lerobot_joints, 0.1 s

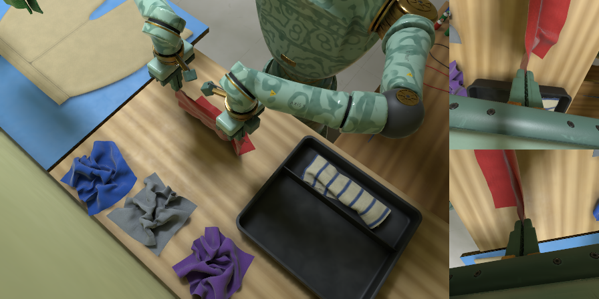R joints 112 31 -90 97 136 -114 14, 527 -126 166, -1 1 -100, 100 0 -1, 2. L joints 117 24 -96 92 137 -109 8, 531 89 164, -1 1 -100, -100 9 1, 2. Torso joints 213. Base. Camera 856 304 933, -32 -26 -91, -65 76 1
{"right_j1.pos": 112.4, "right_j2.pos": 31.4, "right_j3.pos": -89.6, "right_j4.pos": 97.2, "right_j5.pos": 136.0, "right_j6.pos": -114.4, "right_j7.pos": 13.9, "right_grip.pos": 2, "left_j1.pos": 117.2, "left_j2.pos": 24.0, "left_j3.pos": -96.5, "left_j4.pos": 92.5, "left_j5.pos": 137.2, "left_j6.pos": -108.7, "left_j7.pos": 7.6, "left_grip.pos": 2, "t1.pos": 213.0, "forward.pos": 0.0, "left.pos": 0.0, "turn_left.pos": 0.0}

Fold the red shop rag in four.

{"right_j1.pos": 109.1, "right_j2.pos": 29.7, "right_j3.pos": -88.9, "right_j4.pos": 91.9, "right_j5.pos": 132.5, "right_j6.pos": -113.3, "right_j7.pos": 10.1, "right_grip.pos": 0, "left_j1.pos": 113.9, "left_j2.pos": 22.5, "left_j3.pos": -96.1, "left_j4.pos": 87.5, "left_j5.pos": 133.8, "left_j6.pos": -108.0, "left_j7.pos": 3.9, "left_grip.pos": 0, "t1.pos": 213.1, "forward.pos": 0.1, "left.pos": 0.0, "turn_left.pos": 0.0}
